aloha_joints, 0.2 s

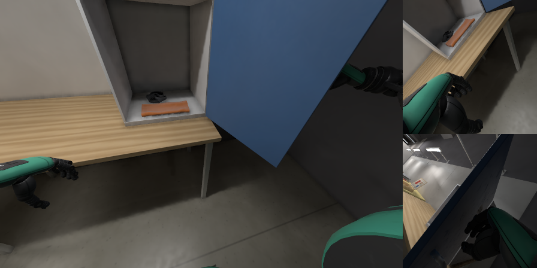R joints 14 66 33 79 134 -80 -59, 469 -477 1137, 50 57 -66, 43 49 76, 16, tips 15 31 125, 21 62 125, 4 62 126, -12 63 121, -28 65 109. L joints 67 92 -63 131 78 -51 18, 433 268 924, 0 -1 -100, -90 43 0, 62, tips 15 -8 124, 21 -85 126, 4 -85 125, -12 -86 122, -28 -88 109. Torso joints 222. Base. Head -17 31. Camera 152 -27 1282, 73 -25 -64, -29 -95 4
[1.177, 1.602, -1.098, 2.287, 1.356, -0.882, 0.317, 0.65, 0.015, -0.008, 0.124, 0.021, -0.085, 0.126, 0.004, -0.085, 0.125, -0.012, -0.086, 0.122, -0.028, -0.088, 0.109, 0.249, 1.155, 0.583, 1.378, 2.334, -1.390, -1.026, 0.17, 0.015, 0.031, 0.125, 0.021, 0.062, 0.125, 0.004, 0.062, 0.126, -0.012, 0.063, 0.121, -0.028, 0.065, 0.109, 0.222, 0.000, 0.000, 0.000, -0.301, 0.550]

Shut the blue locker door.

[1.180, 1.604, -1.096, 2.289, 1.360, -0.885, 0.316, 0.66, 0.015, -0.007, 0.124, 0.021, -0.085, 0.126, 0.004, -0.085, 0.125, -0.013, -0.086, 0.121, -0.028, -0.088, 0.109, 0.366, 1.082, 0.581, 1.378, 2.219, -1.453, -0.971, 0.17, 0.015, 0.031, 0.125, 0.021, 0.062, 0.125, 0.004, 0.062, 0.126, -0.012, 0.063, 0.121, -0.028, 0.065, 0.109, 0.221, 0.000, 0.000, 0.000, -0.301, 0.550]
